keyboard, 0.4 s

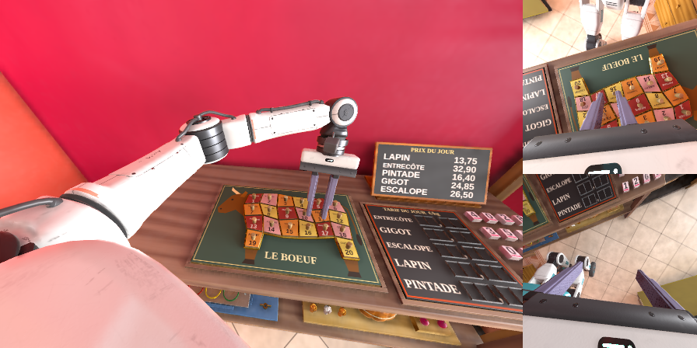R 465 198 -96, 0 100 0, 81 0 -59, 128. L 150 378 315, -9 94 -33, -97 -1 25, 28. Base. Head 36 38. Camera 467, 0 62 79, 100 0 0

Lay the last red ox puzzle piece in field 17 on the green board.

L> a84 r30 w13 z39
